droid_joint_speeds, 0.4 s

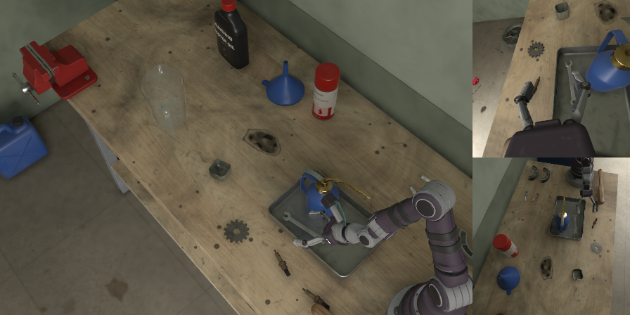R joints -22 33 31 137 0 -33 158, 181 268 107, 35 68 -65, 89 -45 1, 68. Camera -372 310 1278, 53 10 -84, 8 -99 -6

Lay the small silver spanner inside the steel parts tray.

[-0.11, -0.31, 0.14, -0.04, 0.08, 0.45, 0.21, 0.13]
